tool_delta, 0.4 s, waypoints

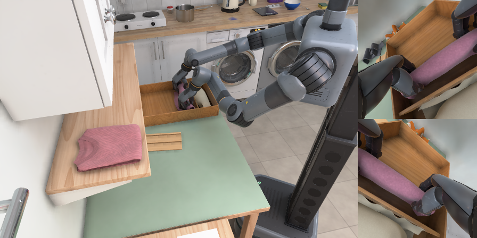R -22 841 1271, 17 99 0, -97 16 -18, 7, tips 18 34 123, 25 58 124, 6 57 124, -14 43 56. L 10 841 1108, 16 98 7, 97 -17 19, 10, tips 17 -32 123, 25 -59 124, 6 -57 124, -14 -43 57. Base. Camera 1699, -3 64 77, 100 5 0

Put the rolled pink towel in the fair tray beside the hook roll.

R500504498496500500510t499494500i501507500m500509500r500497510 L500497499504500500504t500502500i501495500m500494500r500502507 B500500500
